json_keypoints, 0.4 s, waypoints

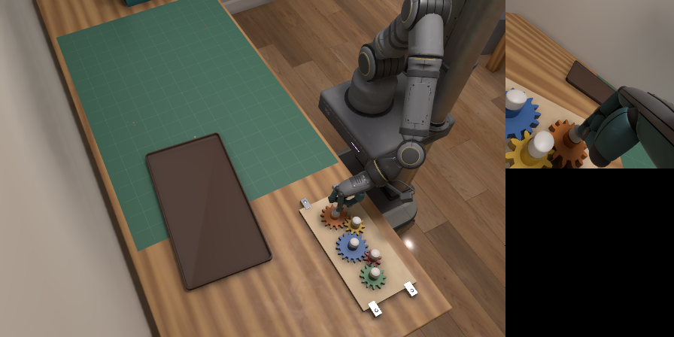R 371 299 59, 29 4 -96, 91 -31 27, 0, tips 18 37 68, 15 39 104, 5 36 63. Base. Camera 784 670 1010, -24 -50 -83, -89 45 -1
{"arm": {"points": [336.1, 294.8, 173.7, 361.8, 302.3, 56.3, 380.1, 296.1, 61.6], "thumb": [17.7, 36.5, 67.6], "index": [14.7, 38.8, 104.0], "middle": [4.9, 36.4, 62.5]}, "base": [0.0, 0.0, 0.000]}

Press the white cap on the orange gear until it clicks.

{"arm": {"points": [310.8, 332.1, 185.2, 335.6, 339.1, 67.6, 353.9, 332.9, 72.8], "thumb": [17.8, 37.7, 67.4], "index": [14.3, 39.9, 104.6], "middle": [5.7, 36.1, 62.8]}}
